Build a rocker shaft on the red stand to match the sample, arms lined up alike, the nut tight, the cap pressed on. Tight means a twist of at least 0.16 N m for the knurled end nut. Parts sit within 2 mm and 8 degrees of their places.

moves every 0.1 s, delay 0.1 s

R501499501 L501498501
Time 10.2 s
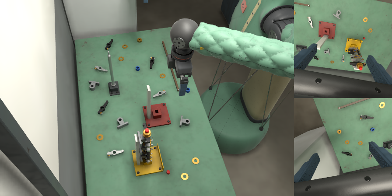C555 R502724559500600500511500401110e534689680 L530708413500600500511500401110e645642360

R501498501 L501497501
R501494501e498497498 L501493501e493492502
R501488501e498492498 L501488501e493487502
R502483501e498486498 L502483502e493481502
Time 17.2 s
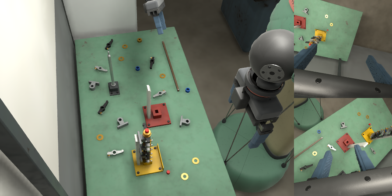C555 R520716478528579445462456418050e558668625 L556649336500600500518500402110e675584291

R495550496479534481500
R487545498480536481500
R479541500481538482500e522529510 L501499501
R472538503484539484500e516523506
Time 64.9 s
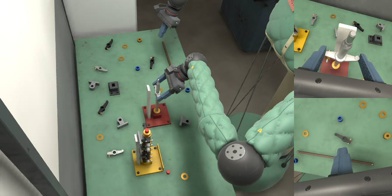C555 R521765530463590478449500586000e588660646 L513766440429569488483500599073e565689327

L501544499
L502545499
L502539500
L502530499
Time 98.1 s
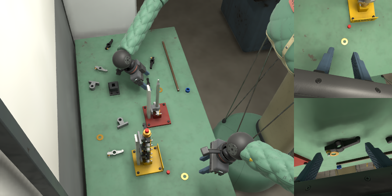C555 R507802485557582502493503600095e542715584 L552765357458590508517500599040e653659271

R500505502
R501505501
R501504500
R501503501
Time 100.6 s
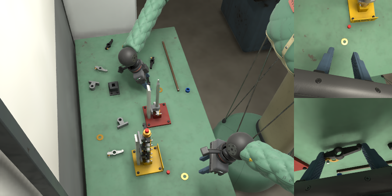C555 R506803486540592500493503600081e545714589 L552765357458590508517499599040e653659271

R499495501498501542500e510486526
R500497501498501539500e509492519
R499498500498500537500
R500502500498500536500
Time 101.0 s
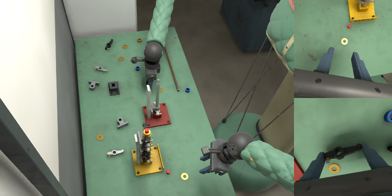C555 R506802486478598498493500600081e551709602 L553765357458590508517500599040e654659271

R499501501497500537500
R500502501497500535500
R500503501497500533500
R500504500498500527500
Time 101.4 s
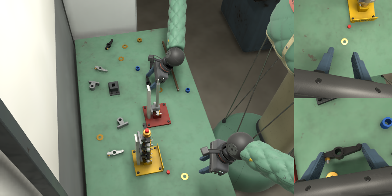C555 R505803486439579496493500600081e557715605 L552765357458590508517500599040e653659271

R501505501499500519500
R501504501499500512500
R500503501
R500503501500500501517
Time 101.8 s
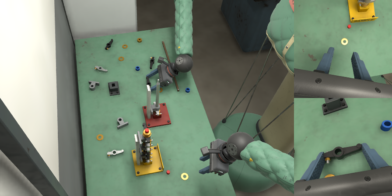C555 R505805485422562494493500600081e562723605 L552765357458590508517499599040e653659271

hold
hold
hold
R501496501
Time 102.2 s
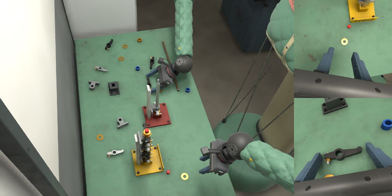C555 R505806485422562494493500600098e563724604 L552765357458590508517500599040e653659271

R500492501500500498500
R499487501500500495500
R497485501500500493500
R497487500500500494500
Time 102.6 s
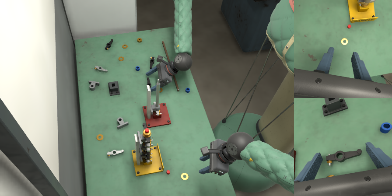C555 R505801485425566494493500600098e561720606 L552765357458590508517500599040e653659271

R498490500500500496500
R500494501500500497500
R501497501
hold
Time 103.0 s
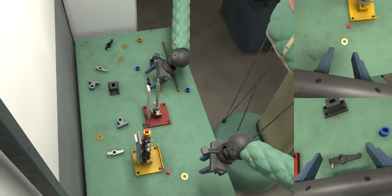C555 R504799485428570495493500600098e560718606 L552765357458590508517500599040e653659271

hold
hold
R502503501500502500500
R503506501500504500500
R503508501
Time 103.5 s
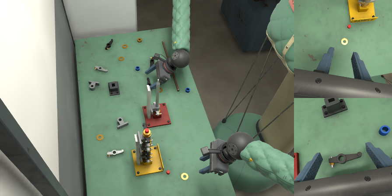C555 R504800485428570496494500600098e560719606 L552765357458590508517500599040e653659271

R502508501
R500507501
R500507501
R501506501
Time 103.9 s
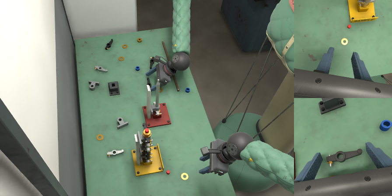C555 R504804485428570497496500600098e561722604 L552765357458590508517500599040e653659271

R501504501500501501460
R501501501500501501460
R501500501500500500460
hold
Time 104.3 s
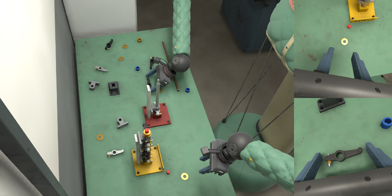C555 R505805485428569498497500600088e561723603 L552765357458590508517500599040e653659271

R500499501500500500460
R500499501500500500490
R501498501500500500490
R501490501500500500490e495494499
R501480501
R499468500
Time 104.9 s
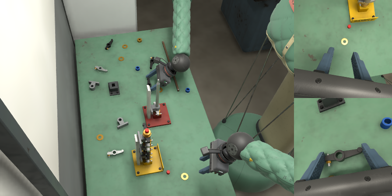C555 R505804485428569498497500600081e560722604 L552765357458590508517500599040e653659271

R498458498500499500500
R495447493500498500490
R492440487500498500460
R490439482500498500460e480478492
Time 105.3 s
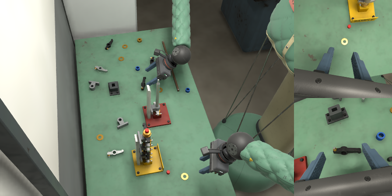C555 R503785483428569496495500600076e556713606 L552765357458590508517500599040e653659271

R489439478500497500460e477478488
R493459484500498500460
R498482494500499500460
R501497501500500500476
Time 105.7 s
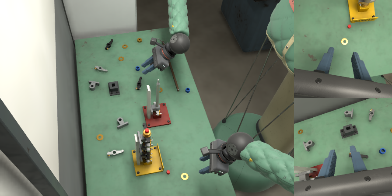C555 R499765476428570495492499600014e551707603 L552765357458590508517499599040e653659271

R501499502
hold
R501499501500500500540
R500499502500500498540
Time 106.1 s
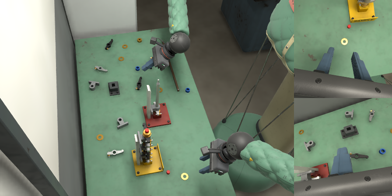C555 R499765476428570494492499600000e550707603 L552765357458590508517500599040e653659271

R499501503500501496540
R497507506500502490540
R494515508501503482540
R492523510501504474540
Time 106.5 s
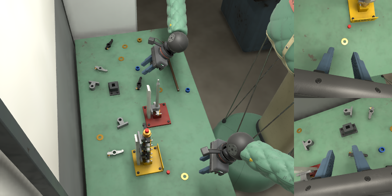C555 R498767477436577496494500600058e550705603 L552765357458590508517499599040e653659271

R492527510501504469529
R493528510501505465500
R494529510501505463500
R496528510500506462500
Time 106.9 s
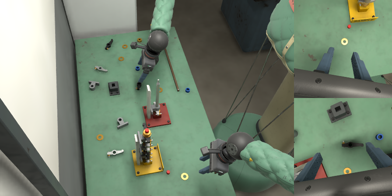C555 R495779481476597500500500600098e546704599 L552765357458590508517500599040e653659271

R498529510498506461500
R500528510497506461500
R503527510497505462500
R504523508497505465500
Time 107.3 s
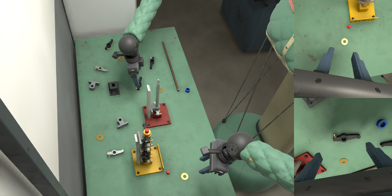C555 R493792485531595497509500600098e543711589 L552765357458590508517500599040e653659271

R505521506497504471500
R505517504498503478500
R504512503498502486500
R503507502499501492500
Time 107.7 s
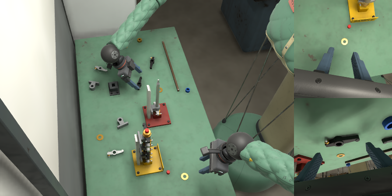C555 R495800487564576491514500599098e542719580 L552765357458590508517500599040e654659271

hold
hold
hold
R501502500
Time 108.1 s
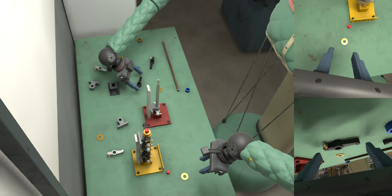C555 R495802487567573490515500599098e542720579 L552765357458590508517500599040e654659271

R500506500500499500500
R501507501e496502488
R501506501
R501504501
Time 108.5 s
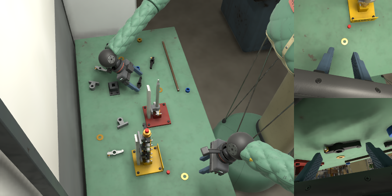C555 R495804487568573491514500599098e542720577 L552765357458590508517499599040e653658271

R501503501500500500460
R500501502500500500460
R501500502500500500460
R501499501500500501460
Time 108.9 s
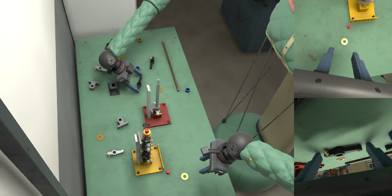C555 R495806487568573491514500599081e542721577 L552765357458590508517500599040e653658271

R501499501500500501490
R501499501500500500490
R501498501500500500490
R501495501500500502500
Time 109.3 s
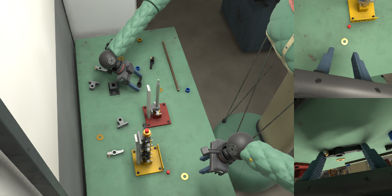C555 R495806487567573491514500599081e542721577 L552765357458590508517500599040e653659271

R501491501500500506500
R500489501501500515500
R500489500503500526500
R500491502505500536500
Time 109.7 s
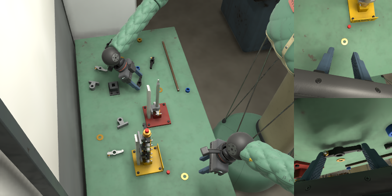C555 R495803487551586493514500599081e544716585 L552765357458590508517499599040e654658271

R501494501506500542500e507479532
R501497501505500542500e504481524
R500498500504500540500
R500500501504500539500
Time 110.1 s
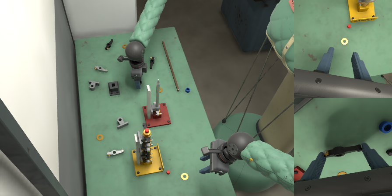C555 R495801487501600501514499599081e546710595 L553765357458590508517500599040e654659271

R500502501505500538500
R500503501505500538500
R500503501504500536500
R500505501504500532500
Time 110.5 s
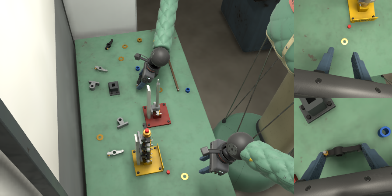C555 R495802487450586507514500599081e551712599 L552765357458590508517499599040e653659271

R500505502503500522500
R500506502502500513500
R500505501501500506500
R501504501501500502515
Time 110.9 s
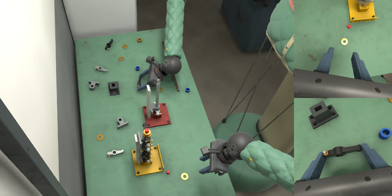C555 R494805487428568510513500599081e554720597 L552765357458590508517500599040e653659271

hold
R501500502
hold
hold
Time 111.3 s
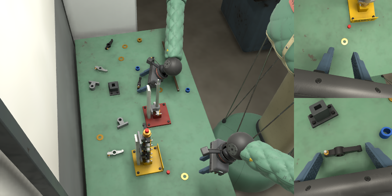C555 R495805487428568510513500599096e554720597 L552765357458590508517500599040e653659271

R500496501499500498500
R500492501499500493500
R500491501498501482500e495489503
R501491501496501470500e493485503
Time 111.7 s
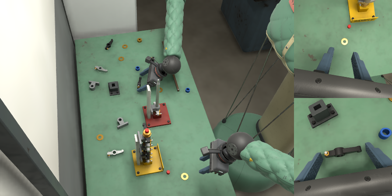C555 R495804487432573509513500599096e554719598 L552765357458590508517500599040e653659271

R501494501495500462500e498495501
R502495501495500459500e503510495
R502497501494500458500e498512487
R502498501494500457500
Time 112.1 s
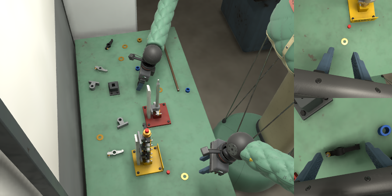C555 R495802487479598504514499599096e554717599 L552765357458590508517500599040e653659271

R501498500494500456500
R502498499494500457500
R501498500494500459500
R502498500495500470500
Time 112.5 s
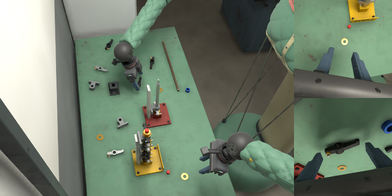C555 R495802487546589494514500599096e547721586 L552765357458590508517500599040e653659271

R501497500498500485500
R502498502
R502498502500500500500
hold
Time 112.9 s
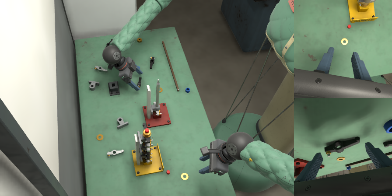C555 R495801487557582492514500599096e546723583 L552765357458590508517500599040e654659271

R500501501499500501500
R500504500498500501500
R501505501496500501500
R501504501496500500500
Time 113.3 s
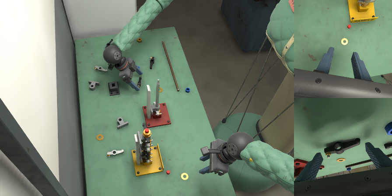C555 R495803487556582490513503599096e547723583 L552765357458590508517499599040e653659271

R501504501
R501504501
R501504501
R501502501
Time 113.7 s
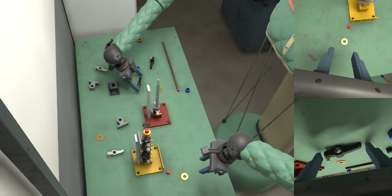C555 R495805487556582488514505599096e548725583 L552765357458590508517500599040e654659271

R501501500
R501501501
R501501501
R501499501
